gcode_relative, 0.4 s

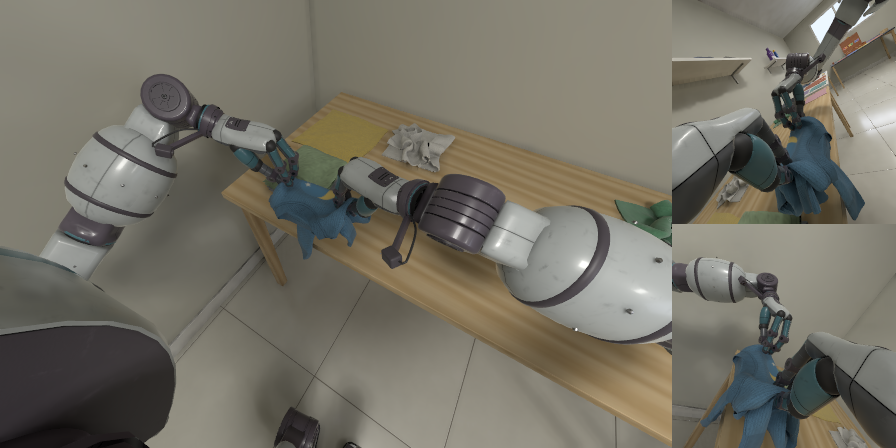R 523 166 981, 20 40 -90, 40 80 44, 1, tips 20 43 154, 34 63 155, 7 66 156. L 527 323 979, 13 -41 -90, -28 86 -43, 0, tips 20 -46 154, 29 -66 156, 6 -65 155. Base. Head 26 54. Camera 199 32 1389, 52 25 -81, 44 -90 0

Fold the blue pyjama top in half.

T1 G91 G1 X-4.6 Y-49.8 Z-1.0 A0.0 B0.0 C0.0 S0.0
T2 G91 G1 X-4.8 Y-49.2 Z-0.4
